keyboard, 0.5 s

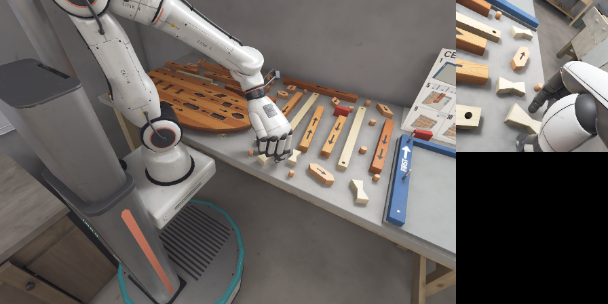R 141 522 550, 0 100 0, 54 0 -84, 25, tips 21 34 177, 21 99 178, 9 62 105, -14 57 94, -30 56 85. Base. Camera 1409, -1 69 73, 100 1 0

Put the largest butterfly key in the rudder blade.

> f7
